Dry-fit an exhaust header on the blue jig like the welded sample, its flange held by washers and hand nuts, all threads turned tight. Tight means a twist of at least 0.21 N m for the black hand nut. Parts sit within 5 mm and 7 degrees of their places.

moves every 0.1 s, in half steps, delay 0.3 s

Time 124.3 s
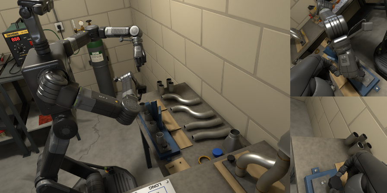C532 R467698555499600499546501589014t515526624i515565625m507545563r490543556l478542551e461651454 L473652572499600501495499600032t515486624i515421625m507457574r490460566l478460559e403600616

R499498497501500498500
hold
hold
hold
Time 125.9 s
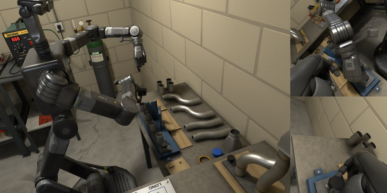C532 R467702555500600500546500589014t515526624i515565625m507545563r490543556l478542551e460652454 L473653572499600501495499600032t515486624i515421625m507457574r490460566l478460559e403600616

R498508499
R499508497
R499510497
R499506497
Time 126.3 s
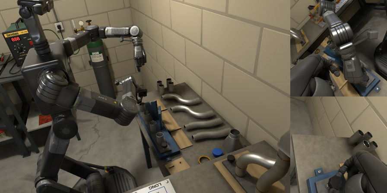C532 R467704556499600500546501589014t515526624i515565625m507545563r490543556l478542551e459653454 L473653572499600501495499600032t515486624i515421625m507457574r490460566l478460559e403600616

hold
hold
R499502497500542500500
R498502496499586502500e454534539
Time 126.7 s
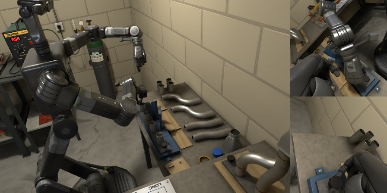C532 R467706556499600500546500589014t515526624i515565625m507545563r490543556l478542551e459653455 L473653572499600501495499600032t515486624i515421625m507457574r490460566l478460559e403600616

R497502498497610501500e459518564
R497502498497606501500t501513497i502488497e483484575
R498500499498572499500t501504499i501496499e501472559
R499500497t502499500i500501500
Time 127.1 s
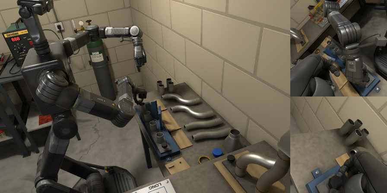C532 R467706556498600500580502560014t514526624i515565625m507545563r490543556l478542551e453657461 L473653571499600501495499600032t515486624i515421625m507457574r490460566l478460559e403600616

Rt503499500e505488511
R498498496500502500500t502499500i500502500
Rt501498500i500502500
R498498499t500494500i500507500m500499502r500499501l500499501
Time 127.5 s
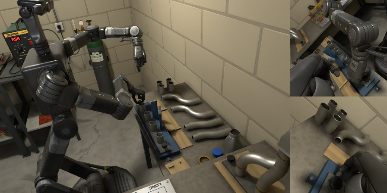C532 R467706556498600500595502532017t514524624i515566625m507545563r490543556l478542551e453654468 L474653572499600501495499600032t515486624i515421625m507457574r490460566l478460559e403600616

Rt500494500i500508500m500499505r500499502l500500503
Rt500496500m500498507r500498506l500499504
Rm499499507r500499504l501498506
Rm499500506r500498506
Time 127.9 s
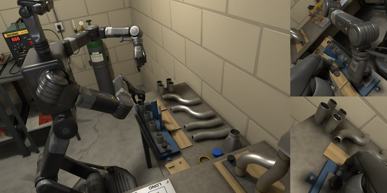C532 R467706556498600500595502532024t515519624i515572625m507544565r490543557l478541552e453653468 L473653572499600501495499600032t515486624i515421625m507457574r490460566l478460559e403600616

R499496497r500499505l501500502
R499494497m500500503l500500502e509488504
R499482497
R499468497r500500501 L498496496502498501500
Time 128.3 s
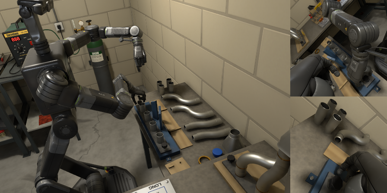C532 R467706556498600500595502532027t515518624i515575625m506543573r490540564l478540558e454653468 L473653572499600501495499600032t515486624i515421625m507457574r490460566l478460559e403600616

R499450494 L498488496502492501500
R500436490t500497500i500503500l501499501e526470498 L497482493502486501500
R501430467t500496500i500504500e545454480 L493478488502480501500
R502430441500498500500e555450455 L487482479501474503500
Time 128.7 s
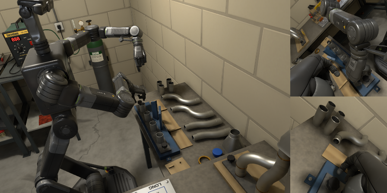C532 R467701556498600501595501532026t515518624i515575625m506543574r490540566l478540559e456650468 L473652571498600501493499600032t515486624i515421625m507457574r490460566l478460559e403600616

R503438415499496502500e550466427 L483494472502468504500
R505450397501494503500i500501500e540478409 L482508466502462504500
R506462388e532486396 L482522466502460504500
R511470384501496503500 L484528470502460504500e478494507
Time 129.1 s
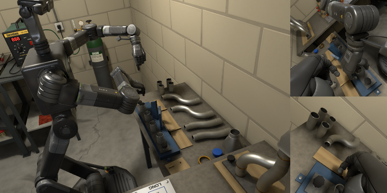C532 R468688546498600501594501533032t515514624i515579625m506543574r490540566l479539560e465642460 L471649569496600501476498597032t515486624i515421625m507457574r490460566l478460559e399598618

R514476384 L488532475502460504500e483496508
R519484384499496502500 L491534477501460503500e487498505
R520490385 L493534478502460501500e491496503
R523496385e483494377 L492538480502460501500
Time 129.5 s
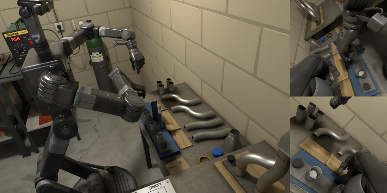C532 R470681523497600501593502536032t515514624i515580625m506543574r490540566l479539560e471639438 L469655563492600502451495587032t515486624i515421625m507457574r490460566l478460559e395597619

R526498384 L494538484502460501500
R529502387500502500500 L495538487502460501500
R533510387498504499500 L495542487502458501500
R536514391498504499500 L496542488502460501500
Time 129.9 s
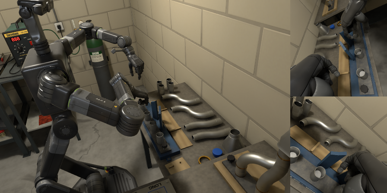C532 R475680501497600501593503537032t515514624i515580625m506543574r490540566l479539560e468637413 L467663559491600500429493570032t515486624i515421625m507457574r490460566l478460559e393596620

R539520393499504497500e449460397 L495542489502460501500
R542526396499504497500e448456409 L496542492503458499500
R546534401499506497500 L497546493501458498500
R550538406498506496500 L497548493502458497500
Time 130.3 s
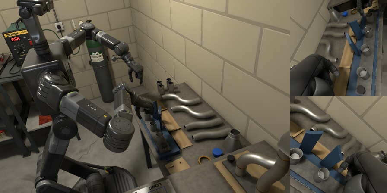C532 R482683479498600501594502535032t515514624i515580625m506543574r490540566l479539560e459631391 L467671557490599499413492548032t515486624i515421625m507457574r490460566l478460559e395598619

R549548415499506497500 L498548496502460497500
R546554425499504497500 L498550496503460495500
R538558444 L499552497503460495500
R530556460 L498554496503460495500
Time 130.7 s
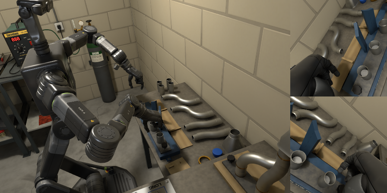C532 R492691460500600500595500531032t515514624i515580625m506543574r490540566l479539560e450624378 L466681556492600498403492521032t515486624i515421625m507457574r490460566l478460559e397605618

R517550478 L497556498503460495500e522548481
R510540490 L497558501503462495500
R504522498 L498554499503466492500
L498548499503472492500
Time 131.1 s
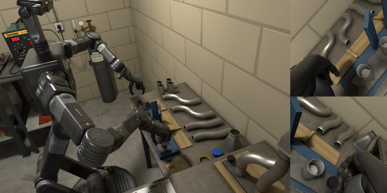C532 R499703451500600500595500530032t515514624i515580625m506543574r490540566l479539560e447625375 L466692555495600498400495494032t515486624i515421625m507457574r490460566l478460559e401615615

R497498501 L496544499503478495500
L497538501502484497500
L497524501501490498500
hold
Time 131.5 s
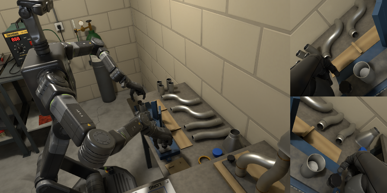C532 R499706451500600500595500530032t515514624i515580625m506543574r490540566l479539560e447627376 L466703555499600500404499474032t515486624i515421625m507457574r490460566l478460559e404624611

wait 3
R499498502
R499498504 L498500503
hold
hold
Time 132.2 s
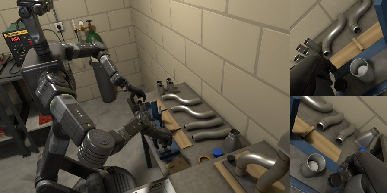C532 R499706451500600500595500530032t515514624i515580625m506543574r490540566l479539560e447627376 L466706555500600500405500469032t515486624i515421625m507457574r490460566l478460559e404627610

L499498502
hold
R497498501
R491498499 L494498498
R483498496 L483498496
R477498484 L477498484e501502498
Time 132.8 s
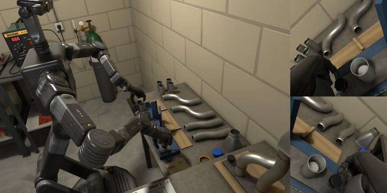C532 R499706451500600500595500530032t515514624i515580625m506543574r490540566l479539560e447627376 L466706555500600500405500470032t515486624i515421625m507457574r490460566l478460559e404627610

R475498469 L475500469e512508489
R473498462 L474500460e515512486
R464500471i500496500 L465500469e503514492
R461498493i500495500 L459500489i501507500e488508504
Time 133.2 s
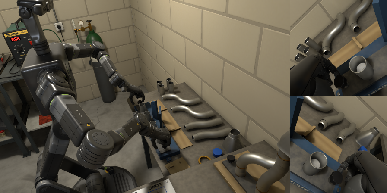C532 R496706449500600500595500530034t515514624i515582625m506543574r490540566l479539560e444625374 L464706553500600500405500469034t515486624i515418625m507457574r490460566l478460559e405628610

R460498516i500496500 L458500515i500509500e474498516
R472496537 L470500537e467490523
R487498551i502499500 L487502551e466484525
R509498550 L509502547i498498500e478484519
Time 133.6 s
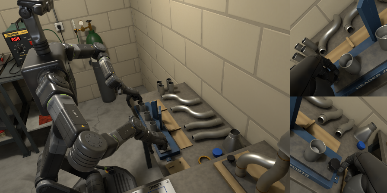C532 R490706444500600500595500530033t515514624i514580625m506543574r490540566l479539560e441623371 L458706548500600500405500470033t515486624i516419625m507457574r490460566l478460559e403629610

R530500535i502504500 L529500532i499496500e497488505
R540502508i500504500 L538500509i499495500e516494494
R540500481i500505500 L538498483i500494500
R528500463i499505501 L528498463i500494501
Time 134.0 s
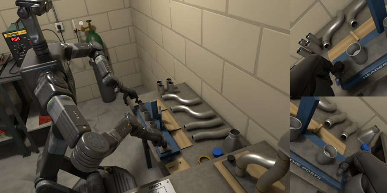C532 R488706453500600500595500530031t515514624i516576625m506543574r490540566l479539560e445628375 L455706556500600500405500470030t515486624i515426625m507457574r490460566l478460559e398626614

R514498447i498506501 L513498449
R494500448 L491498450i502502501
R473502462i497494500 L470498462i503506500
R459500489i498493500 L459498489i502508500
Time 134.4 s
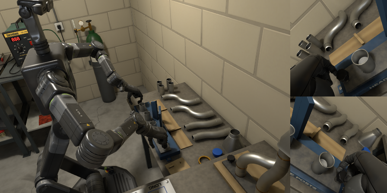C532 R495706451500600500595500531035t515514624i518585626m506543574r490540566l479539560e444626374 L462706555500600500405500469035t515486624i513415625m507457574r490460566l478460559e404628610

R460496516i499494499 L459500518i501508499
R472496537i500496499e513512513 L472500537e470486523
R488498550 L487502551e469480525
R508498549 L510500546i498498500e482482516
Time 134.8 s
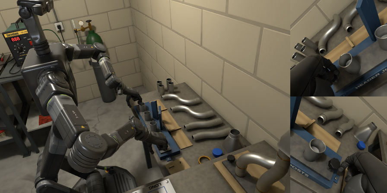C532 R490706444500600500595500530033t515514624i514581626m506543574r490540566l479539560e441624371 L458706548500600500405500470033t515486624i517419626m507457574r490460566l478460559e403630610

R530500535i501505501 L529502532i498496501e498488506
R540502508i501505501 L540500508i498494501e517494492
R543500483i500506501 L540500484i499494501e531502483
R533500462i499507500 L530498463i500495500
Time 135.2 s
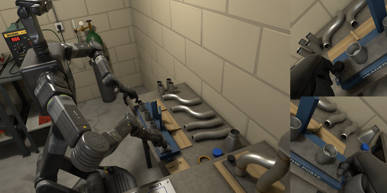C532 R488706453500600500595500530030t515514624i515575625m506543574r490540566l479539560e445627375 L455706556500600500405500469029t515486624i516426625m507457574r490460566l478460559e398626614

R517500446i498507500 L513498449
R495500443i498501500 L491498450i502502500
R471500461i498495500 L470498462i503506500
R461498490i499494500 L459498489i502508500
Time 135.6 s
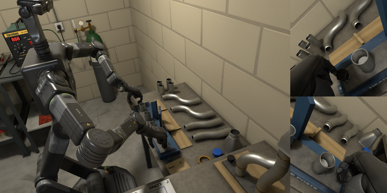C532 R495706451500600500595500531035t515514624i517585626m506543574r490540566l479539560e445625374 L462707555500600500405500469035t515486624i513415625m507457574r490460566l478460559e404628610

R462498517i499495500 L459500518i501508500
R472498537i500496500 L472500537i500504500e470486523
R489498551i501497500 L488502550e471480524
R509498550i501501500 L509500547i498497500e482482516
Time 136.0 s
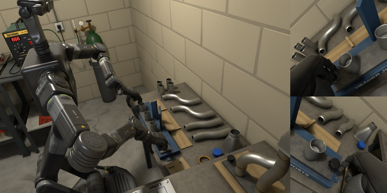C532 R490706444500600500595500530034t515514624i514582625m506543574r490540566l479539560e441623371 L458706548500600500405500470033t515486624i517419625m507457574r490460566l478460559e403630610

R530500535i501504500 L530502535i498494500e495488507
R540500508i501505500 L541500511i498493500e516494494
R543500483i500506500 L541500482i499493500e531502483
R533500462i499507500 L529498461i500495500e536510476
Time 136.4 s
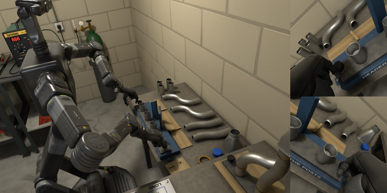C532 R488706453500600500595500530030t515514624i515575625m506543574r490540566l479539560e445628375 L455706556500600500405500469030t515486624i516426625m507457574r490460566l478460559e398626614

R518500445i498508500 L511496452i501498500e532516474
R497502444i498502500 L491498453i502503501e522516481
R473500462i498495500 L470498465i502507501e506514492
R461496490i499494500 L458498491i501508501e488506504
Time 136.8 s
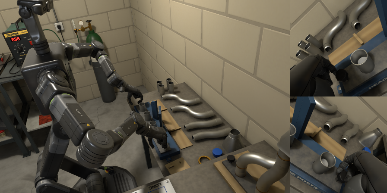C532 R495706451500600500595500531035t515514624i517585625m506543574r490540566l479539560e444625374 L462707554500600500405500469035t515486624i513414625m507457574r490460566l478460559e405628610

R460496516i499494500 L459500518i500507500e472498517
R472498537i500495500 L472500537e467490523
R489500551i501497501 L489502551e469484525
R509500550i501501501 L512502547i499497500
